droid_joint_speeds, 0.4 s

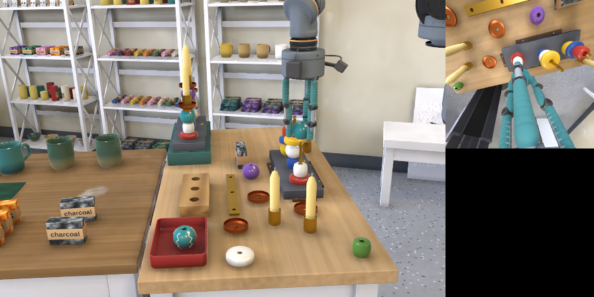R joints -9 2 39 123 -5 21 -78, 522 66 163, -1 0 -100, 98 -18 -1, 46. Torso joints 873. Base. Camera -155 914 519, 71 -61 -35, -66 -75 -3

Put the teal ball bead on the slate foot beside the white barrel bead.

[0.00, 0.00, 0.05, -0.01, 0.01, -0.04, 0.01, 0.65, 0.000, 0.000, 0.000, 0.000]
